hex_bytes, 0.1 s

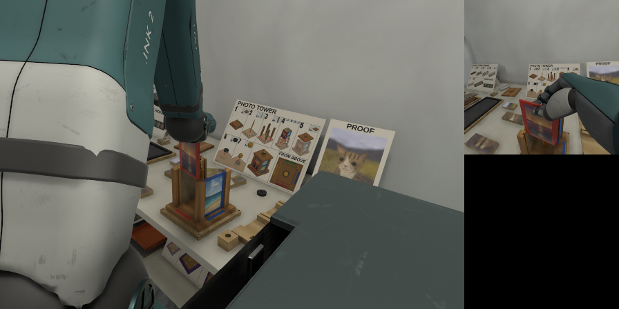R -100 258 720, -45 65 61, 69 -18 70, 0, tips 15 39 125, 21 54 125, 5 52 125. Base. Camera 535, 2 39 92, 100 -5 0

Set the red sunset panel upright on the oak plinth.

8107F181481F7D77E2FFF800800800800800800800800800800800800
